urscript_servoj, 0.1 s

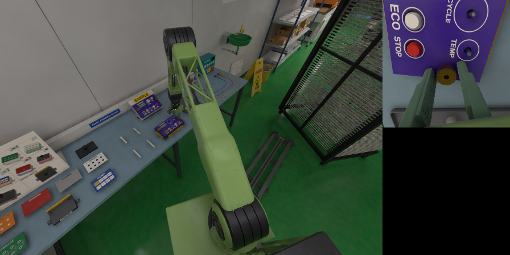R joints -1 61 97 0 22 -141, 903 17 40, 0 0 -100, 62 78 0, 32. Torso joints 816. Base. Camera 14 171 934, 63 -20 -75, -30 -95 0
servoj([-0.0194, 1.0646, 1.6893, 0.0043, 0.3873, -2.4554])
rq_move(176)
set_torso([0.816])
set_base([0.000, 0.000, 0.0000])

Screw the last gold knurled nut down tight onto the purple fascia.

servoj([-0.0194, 1.0647, 1.6890, 0.0040, 0.3882, -2.8041])
